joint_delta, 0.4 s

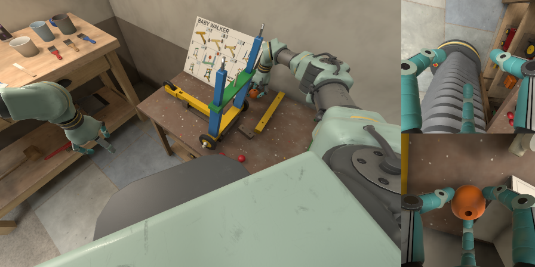R joints 70 49 -83 45 -119 88 125, 556 -525 50, 0 0 -100, 91 42 0, 46, tips 0 -30 146, 27 15 146, -27 15 146. L joints 105 41 -125 113 112 -73 -111, 452 217 148, 0 0 -100, 94 -33 0, 70, tips 0 43 147, 37 -21 146, -36 -21 147. Torso joints 389. Base. Camera 90 -26 648, 48 -19 -86, -37 -93 0

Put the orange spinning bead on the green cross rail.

R517511494521494519503485t500507498i491495497m510495497 L500500500500500500500501t500500500i500500500m500500500 B500500500
